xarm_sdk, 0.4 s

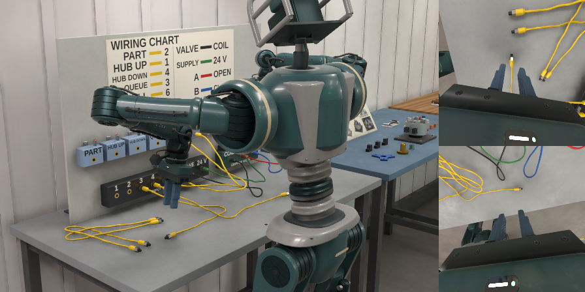R 357 -307 278, -15 0 -99, 1 -100 0, 28. L 350 176 112, 2 18 -98, 98 -18 -1, 27. Base. Camera -870 1281 723, 66 -71 -26, -73 -68 -1
right.set_servo_cartesian([356.5, -307.0, 278.2, 179.9, 8.6, 0.5])
right.set_gripper_position(214)
left.set_servo_cartesian([350.1, 176.5, 112.0, -179.2, -10.6, 79.6])
left.set_gripper_position(212)
base.move(0.0, 0.0, 0.0)

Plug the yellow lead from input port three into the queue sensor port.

right.set_servo_cartesian([299.0, -308.4, 277.3, 179.9, 15.0, 0.5])
left.set_servo_cartesian([353.4, 165.2, 58.9, -179.7, -14.8, 92.9])
base.move(0.1, 0.0, 0.0)
